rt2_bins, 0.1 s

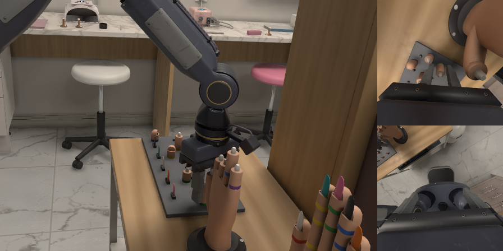R 287 -2 443, 0 0 -100, 0 -100 0, 110. L 500 372 35, 0 0 -100, -66 -75 0, 31. Camera 552 -333 493, -12 90 -41, 98 18 9

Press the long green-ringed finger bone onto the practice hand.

0 128 128 128 128 128 128 0 128 128 128 128 128 128 248
